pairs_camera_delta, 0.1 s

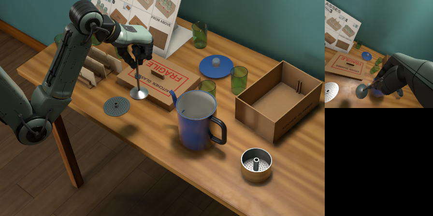R -74 -136 1523, 9 68 73, 86 -42 28, 0, tips 19 44 148, 22 65 151, 8 54 77, -14 50 68. Base. Camera 1295, -9 -68 -73

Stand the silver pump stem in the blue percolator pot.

position x=+42 y=-6 z=-28 rotation rx=+0.6 ry=+2.1 rz=+2.8 thumb thumb_x=+2 thumb_y=+10 thumb_z=-3 index index_x=+2 index_y=-10 index_z=-4 middle middle_x=+0 middle_y=+0 middle_z=+0 ring ring_x=+0 ring_y=+2 ring_z=-1
